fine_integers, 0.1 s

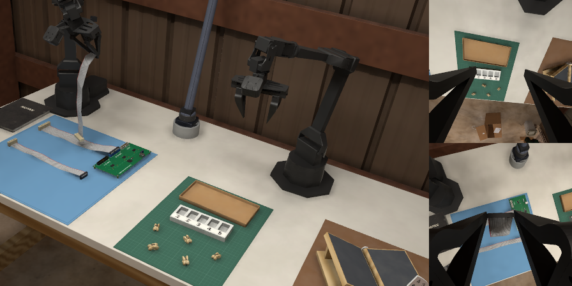R 265 -227 1141, -38 20 -90, 29 95 9, 37. L 301 331 1101, 2 4 -100, -4 100 4, 66. Camera 1460 620 1692, -82 -28 -50, -39 92 12
26501,-22695,114091,-3792,-26891,-2062,3668,30106,33128,110063,-679,31195,621,6600

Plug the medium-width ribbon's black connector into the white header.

25999,-23381,114013,-5038,-26452,-2039,3217,30112,33121,110062,-676,31193,618,6600
